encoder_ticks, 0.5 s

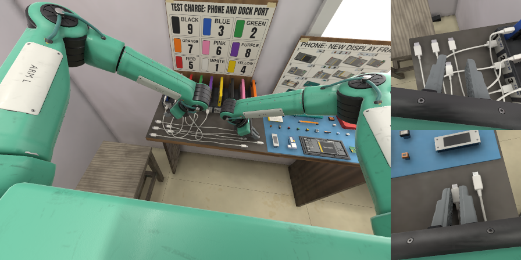R joints 86 17 -122 86 -105 99 -16, 581 -215 16, -1 -70 -71, -100 1 0, 11. L joints 101 17 -125 103 -107 97 -26, 580 187 121, 26 66 -71, 93 -37 0, 28. Torso joints 646. Base. Camera 129 10 628, 58 8 -81, 14 -99 0
3031,2242,654,3027,853,3177,1868,11,3202,2247,624,3220,830,3152,1756,28,646,0,0,2048

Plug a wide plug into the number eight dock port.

3070,2310,646,3084,844,3176,1848,0,3189,2205,642,3191,848,3166,1766,28,646,0,0,2048
